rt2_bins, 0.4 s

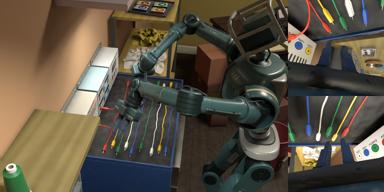R 570 -203 78, 32 -49 -81, 87 49 5, 22. L 578 258 100, 36 44 -82, -79 61 -2, 23. Base. Camera 319 1377 1082, 11 -81 -57, -99 -15 3

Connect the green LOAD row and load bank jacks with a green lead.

0 127 102 108 125 133 93 203 127 132 111 129 128 162 203 128 128 128
